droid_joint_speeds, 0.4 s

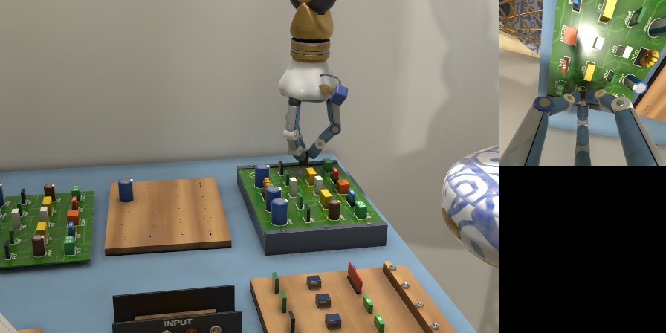R joints 10 21 -16 124 10 35 -22, 400 -152 69, 1 0 -100, 98 -20 1, 9, tips 0 -12 146, 11 6 146, -12 6 145. Torso joints 479. Base. Camera 604 848 455, -11 -92 -38, -99 11 1

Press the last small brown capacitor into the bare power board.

[0.02, 0.01, 0.02, 0.02, 0.02, -0.04, -0.03, 1.00, 0.000, 0.000, 0.000, 0.000, 0.000, 0.000, 0.000, 0.000, 0.000, 0.000, 0.000, 0.000, 0.000]
